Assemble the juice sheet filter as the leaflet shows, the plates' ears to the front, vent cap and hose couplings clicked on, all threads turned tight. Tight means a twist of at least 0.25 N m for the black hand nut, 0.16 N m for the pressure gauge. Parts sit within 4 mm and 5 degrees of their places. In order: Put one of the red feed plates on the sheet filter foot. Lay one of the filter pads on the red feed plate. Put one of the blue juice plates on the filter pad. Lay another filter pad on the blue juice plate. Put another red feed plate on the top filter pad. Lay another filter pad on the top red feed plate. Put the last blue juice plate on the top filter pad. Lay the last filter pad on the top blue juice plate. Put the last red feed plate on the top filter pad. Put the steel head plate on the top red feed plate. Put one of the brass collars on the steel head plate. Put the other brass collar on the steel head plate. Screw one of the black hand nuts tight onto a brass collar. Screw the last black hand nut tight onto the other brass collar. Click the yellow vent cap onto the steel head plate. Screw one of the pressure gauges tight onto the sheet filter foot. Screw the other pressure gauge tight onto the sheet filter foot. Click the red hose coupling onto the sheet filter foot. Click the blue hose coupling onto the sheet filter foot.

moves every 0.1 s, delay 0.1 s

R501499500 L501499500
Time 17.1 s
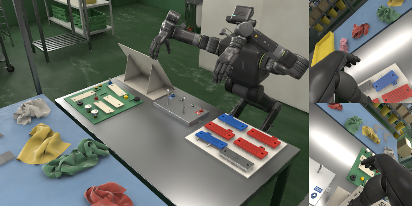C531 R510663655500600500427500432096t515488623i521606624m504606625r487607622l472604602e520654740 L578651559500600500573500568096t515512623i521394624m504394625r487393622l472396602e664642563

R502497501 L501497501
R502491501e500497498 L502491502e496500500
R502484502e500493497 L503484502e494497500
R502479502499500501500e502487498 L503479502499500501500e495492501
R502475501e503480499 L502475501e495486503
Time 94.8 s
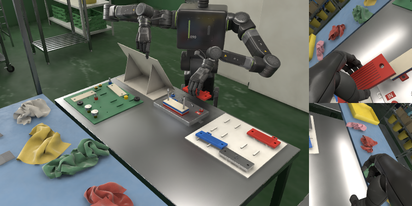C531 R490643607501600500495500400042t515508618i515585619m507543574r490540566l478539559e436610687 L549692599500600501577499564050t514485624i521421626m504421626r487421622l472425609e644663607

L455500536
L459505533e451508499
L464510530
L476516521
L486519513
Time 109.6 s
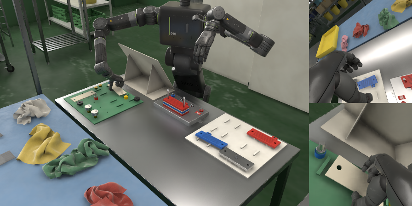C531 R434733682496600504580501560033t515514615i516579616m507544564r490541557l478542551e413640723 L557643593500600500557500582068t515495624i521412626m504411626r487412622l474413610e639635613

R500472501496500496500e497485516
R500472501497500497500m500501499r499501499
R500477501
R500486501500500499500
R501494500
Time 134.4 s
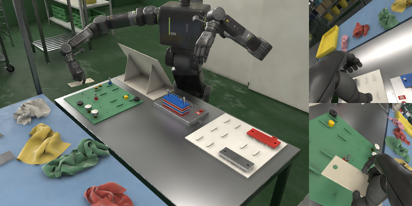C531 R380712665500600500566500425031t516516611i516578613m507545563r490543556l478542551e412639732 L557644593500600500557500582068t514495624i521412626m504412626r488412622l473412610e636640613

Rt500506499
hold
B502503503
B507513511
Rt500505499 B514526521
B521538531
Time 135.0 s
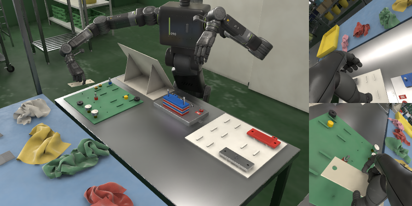C531 R383712659501600500568499426031t515516611i516578613m507545563r490543556l478542551e416639722 L561643591501600499556501583068t515495624i521412626m504412626r488412622l473412610e644640611

B525546537
B527550540
R501499499 B526547539
B523543535
R498500504 B517532526
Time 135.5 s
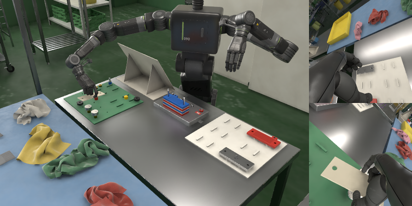C531 R411712612500600501578501437031t515516611i516578613m507545563r490543556l478542551e433639681 L598644569500600500543500590068t514495624i521412626m504412626r488412622l473412610e674640603

B511520517
hold
hold
hold
hold
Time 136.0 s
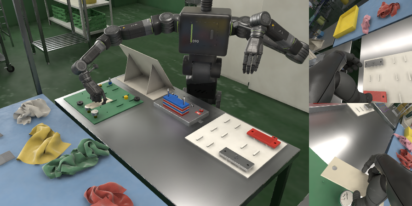C531 R419712602500600500580500440031t515516611i516578613m507545563r490543556l478542551e437639674 L606644567500600499540501592068t514495624i521412626m504412626r488412622l473412610e680640602

hold
hold
hold
hold
hold
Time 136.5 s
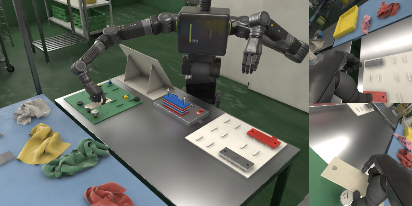C531 R419712601500600500580500440031t515516611i516578613m507545563r490543556l478542551e437639673 L607644566500600500539500592068t514495624i521412626m504412626r488412622l473412610e680640603

hold
R518494504500497500500
R536489507500492500500
R549486509501487500500
R554485510501482499500
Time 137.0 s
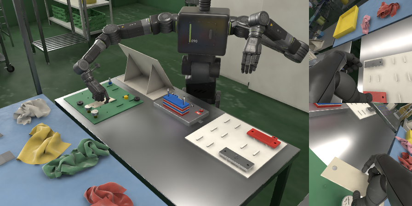C531 R428710603500600501584500446031t515516611i516578613m507545563r490543556l478542551e436637680 L606644566500600500540500592068t514495624i521412626m504412626r488412622l473412610e680640603

R555484510501480499500
R555484510501479499500
R556484510501479499500
R556485510502479499500e500497495
R556485509502479500500e500496491
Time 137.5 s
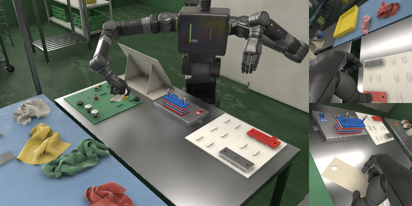C531 R456702608500600502598501480031t515516611i516578613m507545563r490543556l478542551e435634682 L607644566500600500539500592068t514495624i521412626m504412626r488412622l473412610e680640603

R556485509501479500500
R557485509501479499500
R556485509502479499500
R556486508502479500500
R557486507502479500500
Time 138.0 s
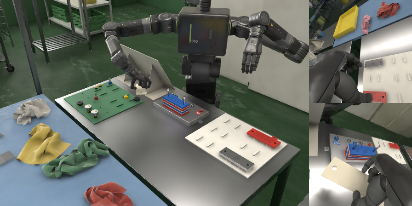C531 R485695613498600505598501517031t515516611i516578613m507545563r490543556l478542551e436635672 L607644567500600500539500592068t514495624i521412626m504412626r488412622l473412610e680640602

R557488506501480500500e511504461
R557491504501480500500e515504455
R558496503501479500500e521506449
R557502500502479500500e527510446
R551510498501482500500e530512451
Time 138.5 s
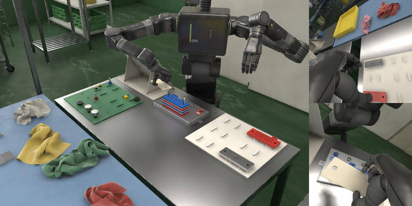C531 R517691615495600506583501555031t515516611i516578613m507545563r490543556l478542551e446638648 L607644566500600500539500592068t514495624i521412626m504412626r488412622l473412610e680640603

R543518498501486500500
R528523499500492500500
R514523500
R504514501
hold
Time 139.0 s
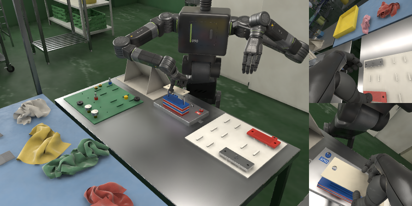C531 R530701614494600506575501566031t515516611i516578613m507545563r490543556l478542551e455645637 L607644566500600500539500592068t514495624i521412626m504412626r488412622l473412610e680640603

hold
hold
hold
R499500501501500500500
R499501501503499502500
R500502501505499504500
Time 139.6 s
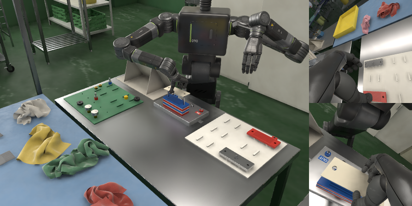C531 R530702614494600507575500566031t515516611i516578613m507545563r490543556l478542551e455645636 L607644566500600500539500592068t514495624i521412626m504412626r488412622l473412610e680640603

R500502501505499504500
R500503500504500503500
R500504501
R500505501
R499505502
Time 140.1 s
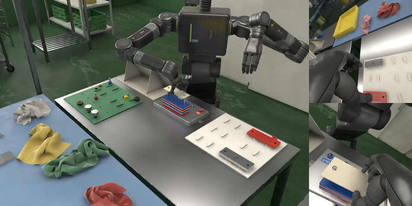C531 R530704614489598513575500566031t515516611i516578613m507545563r490543556l478542551e458646634 L607644566500600500539500592068t514495624i521412626m504412626r488412622l473412610e680640603

R499504501
hold
R500500501
hold
hold
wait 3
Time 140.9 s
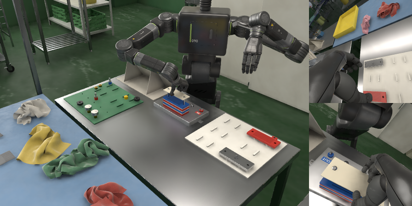C531 R529705614489598513575500566031t515516611i516578613m507545563r490543556l478542551e458647634 L607644566500600500539500592068t514495624i521412626m504412626r488412622l473412610e680640603

R499499502
hold
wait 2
R499507502498500498500
R499516502495500496500
R498522502494500495500
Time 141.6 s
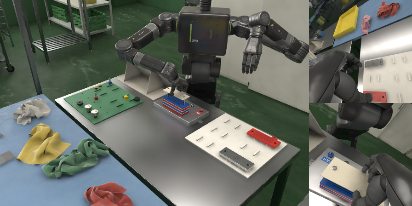C531 R529707614490599511575500566031t515515611i516578612m507545563r490543556l478542551e457649636 L607644566500600500539500592068t514495624i521412626m504412626r488412622l473412610e680640603

R499521502495500495500e495507509
R499517502497500497500
R499512502
R499506501
hold
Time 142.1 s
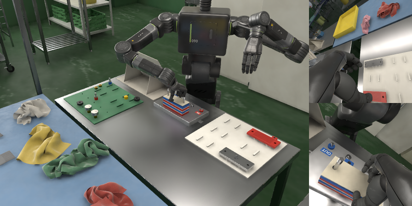C531 R529716614496600506575500566031t515515611i516578612m507545563r490543556l478542551e456652638 L607644566500600500539500592068t514495624i521412626m504412626r488412622l473412610e680640603

R500500501
hold
hold
Rt500503499i501498499 L506514497500501500500t501502500i500498500m500498500r500498500l499496499
Rt500501500i500500501 L514530492500502500500
Rt500499502i500501502 L520542488500505500500
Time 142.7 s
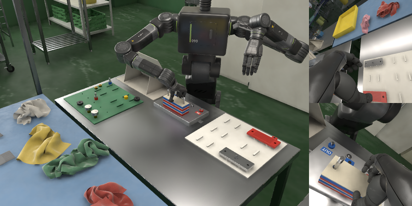C531 R529716614496600505575500566031t515515611i516578612m507545563r490543556l478542551e456652638 L610650565500600500541500591070t515496624i521411626m504411626r488410622l473410609e684642607

Rt500498504i500502504 L522546487500509500500
Rt500498504i500503505 L522549487500511500500
R499498501t499497505i500503505 L521549486499511500500
R499484501500501500500t498498504 L521549486499510500500
R499469501500505500500t499499503i500500501 L521550487500510501500
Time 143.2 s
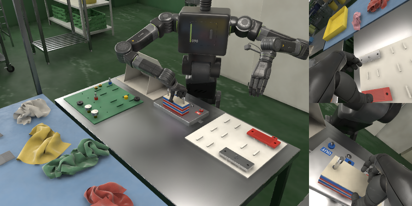C531 R529714615496600506575500566037t514511617i516582619m507545563r490543556l478542551e456651638 L621675557500600500556500583071t515496624i521410626m504410626r488410622l472408608e695644623

R499462500499516500500t501498501i500501500m500499503r500498502l500499502 L520550487500511501500
R499462501499527499500t501498500i499502500m500499506r500499504l500499503 L520550487499511500500
R499462501499533499500t501498499i500503500r501497505l501498505e477480526 L519550488499511500500
R498462501499534499500t500498499i500502500m500500506r500499506l501499503e478478527 L518550489500510500500
R494465498499534499500m500500506r500500504l501498504 L516547490500508500500
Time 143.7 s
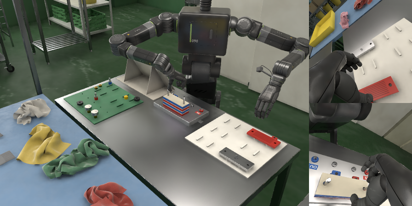C531 R529695614498600505596500527040t515509618i515585619m507544569r490540561l478540555e446641648 L631702550499600500571500570071t515496624i521410626m504410626r488410622l472408608e696648628

R489467495500534499500i500501500r500501503 L513544491499507499500
R483469492500534500500r500500502l501499503 L509536494499504499500
R479470491499534500500r500500502l500500502 L505527497
R477472490499534500500 L502514500
R477472490499534500500r500500501 L500504501
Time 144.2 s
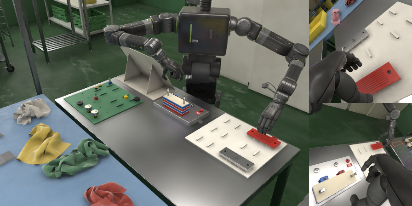C531 R521679610501600503594500467041t515508618i515585619m507544574r490541565l479539559e438633664 L636719547500600500575500566071t515496624i521410626m504410626r488410622l472408608e693655627

R477472490499533500500
R477473490499533500500
R477474489500534501500 L500499500
R477474488500534501500e497486511
R478473488500534501500
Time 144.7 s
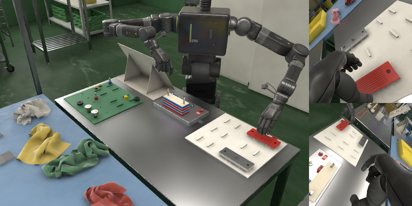C531 R509666604502600501559500419041t515508618i515585619m507544574r490540566l478539559e435626674 L636719548500600500575500566071t515496624i521410626m504410626r488410622l472408608e693655627

R477473488500534501500
R478473488500534501500
R477473488499533501500
R477473488500528501500
R477473488500522501500
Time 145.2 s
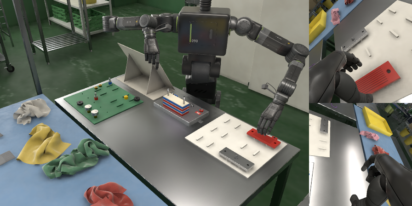C531 R498652598501600500505500400042t515508618i515585619m507544574r490540566l478539559e436621672 L636719547500600500575500566071t515496624i521410626m504410626r488410622l472408608e693655627

R479476489500512501500
R483480492500504501500
R489488496
R496495499500500500500
hold
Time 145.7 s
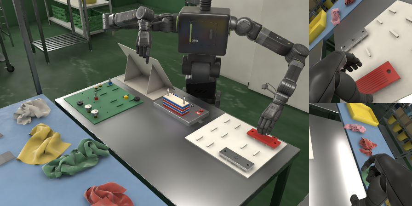C531 R490644594500600500494500400042t515508618i515585619m507544574r490540566l478539559e436619671 L636719547500600500575500566071t515496624i521410626m504410626r488410622l472408608e693655627

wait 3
R500500500 L499498500
hold
R500500500
L499499500
hold
hold
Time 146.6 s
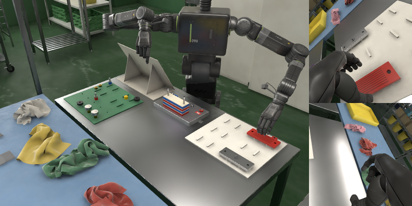C531 R491644594500600500494500400042t515508618i515585619m507544574r490540566l478539559e436619671 L636719547500600500575500566071t515496624i521410626m504410626r488410622l472408608e693655627

L500510500
L499521500
L499527501
L500525501500501500500
L500521501
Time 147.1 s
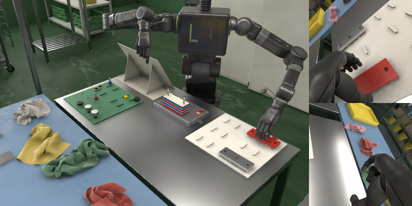C531 R491644594500600500494500400042t515508618i515585619m507544574r490540566l478539559e436619671 L636728547500600500575500566071t515496624i521410626m504410626r488410622l472408608e691660627

L500515501
L499507500
hold
L500499500
Lt500497500i500502500m500503500r500502500l500503501
Lt500492500i500508500m500508500r500507500l500508501
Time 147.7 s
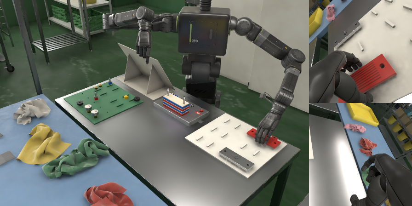C531 R491644594500600500494500400042t515508618i515585619m507544574r490540566l478539559e436619671 L635732547500600500576500565071t515496624i521410626m504410626r488410622l472408608e690662627

Lt500488500i500511500m500512500r500511500l500512501
Lt500489500i500511500m500512500r500511500l500511500
Lt500489500i500512500m500513500r500512500l500510499
Lt500494500i500503500m500502499r500502499l500502500
Lt501475496i500509499m500504498r500503499l500499500
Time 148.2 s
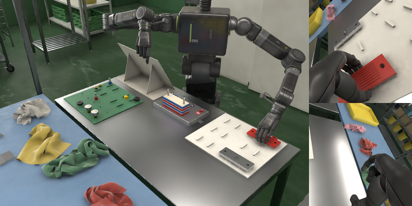C531 R491644594500600500494500400042t515508618i515585619m507544574r490540566l478539559e436619671 L635732547500600500576500565052t516489625i521422626m504423627r488423622l472425609e690662627

Lt502458488i500516496m501507496r500504499
Lt503455486i500521495m501511497
Lt502455485i500526494m501516496l500501500
L500498501t502457485l500504500
L500492501
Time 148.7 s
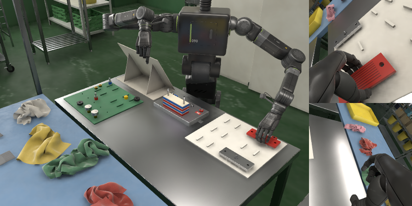C531 R491644594500600500494500400042t515508618i515585619m507544574r490540566l478539559e436619671 L636732547500600500576500565050t517485625i521420626m504421625r487421622l472424609e690662627

L500484500i499526494
L499476500
L499472500
L500473500
L500477500e506487499
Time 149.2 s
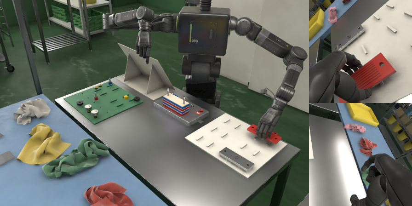C531 R491644594500600500494500400042t515508618i515585619m507544574r490540566l478539559e436619671 L636723547500600500576500565049t517485625i521420626m504421625r487421622l472427609e692657627

L500487501t501456485
hold
hold
hold
Re500496501 L489490508
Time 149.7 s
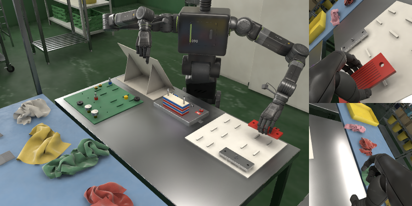C531 R491644594500600500494500400042t515508618i515585619m507544574r490540566l478539559e436619671 L635719547500600500576500565049t517485625i521420626m504421625r487421622l472427609e693655627

L478481516
L466482524t500456485r501507499
L458491530
L453493531
L452492528
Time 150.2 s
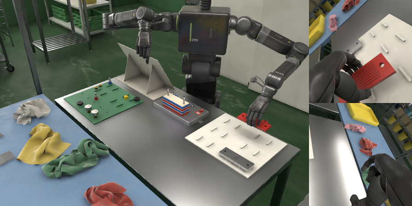C531 R491644594500600500494500400042t515508618i515585619m507544574r490540566l478539559e436618671 L616712561500600500576500565049t516485625i521421626m504421625r488421622l472427609e693654627

L451489525500501500500
L450486523
L450484520
L450482518500501500500
L449480517
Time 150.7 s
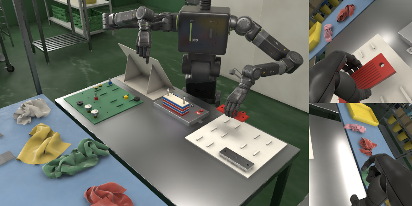C531 R491644594500600500494500400042t515508618i515585619m507544574r490540566l478539559e436618671 L593706570500600500576500564049t516485625i521421626m504421625r488421622l472427609e681666619

L450479516500501500500
L450479516
L450479518500502500500
L451481521
L452483524
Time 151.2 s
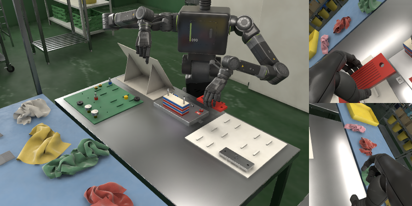C531 R490644594500600500494500400042t515508618i515585619m507544574r490540566l478539559e436618671 L567696579501600500578500563049t516485625i521421626m504421625r488421622l472427609e658675607

L454485528500501500500
L456488532
L459491536
L462494540
L464497543e454505500
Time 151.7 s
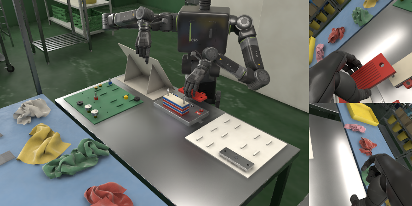C531 R490644594500600500494500400042t515508618i515585619m507544574r490540566l478539559e436618671 L544691596501600500578499562049t516485625i521421626m504421625r488421622l472427609e632680602

L466501543e459496496
L469507539t499456485e464497499
L474512533
L483517524
L491518514
